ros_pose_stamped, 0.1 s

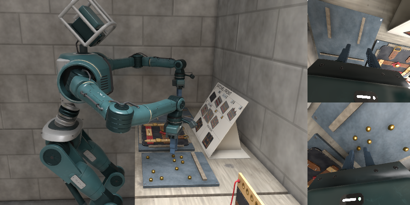R 446 -263 38, 0 1 -100, -39 -92 0, 28. L 548 279 129, 0 -1 -100, 0 -100 1, 48. Base. Camera 289 -1296 539, 6 96 -27, 100 -6 2
right_pose: {position: {x: 0.4465, y: -0.2630, z: 0.0381}, orientation: {x: -0.980, y: 0.197, z: 0.001, w: 0.003}}
right_gripper: {position: 0.0283}
left_pose: {position: {x: 0.5484, y: 0.2793, z: 0.1289}, orientation: {x: 1.000, y: -0.002, z: 0.000, w: 0.003}}
left_gripper: {position: 0.0482}
base: {forward: 0.0000, left: 0.0000, turn_left: 0.000}

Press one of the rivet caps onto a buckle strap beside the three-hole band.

right_pose: {position: {x: 0.4459, y: -0.2628, z: 0.0231}, orientation: {x: -0.980, y: 0.197, z: 0.002, w: 0.002}}
left_pose: {position: {x: 0.5484, y: 0.2793, z: 0.1288}, orientation: {x: 1.000, y: -0.001, z: -0.001, w: 0.003}}
